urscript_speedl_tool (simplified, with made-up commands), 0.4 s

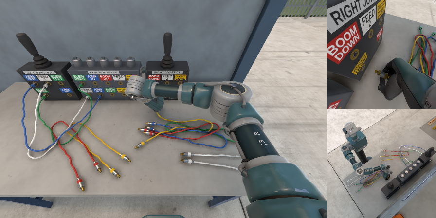R -57 493 486, -28 87 42, 96 29 4, 0, tips 16 42 105, 20 50 107, 6 46 62, -10 43 56, -22 42 51. Base. Head 0 47. Camera 522, 0 73 68, 100 0 0

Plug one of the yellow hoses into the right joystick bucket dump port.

speedl(in_tool([-0.047, -0.016, -0.008, 0.04, -0.10, -0.72]), a=5)
rq_move(255)
set_thumb([0.000, 0.002, -0.001])
set_index([0.000, -0.003, -0.003])
set_middle([0.000, 0.000, 0.000])
set_ring([0.000, 0.000, 0.000])
set_little([0.000, 0.000, 0.000])
set_base([0.000, 0.000, 0.000])
set_head([0.00, 0.00])
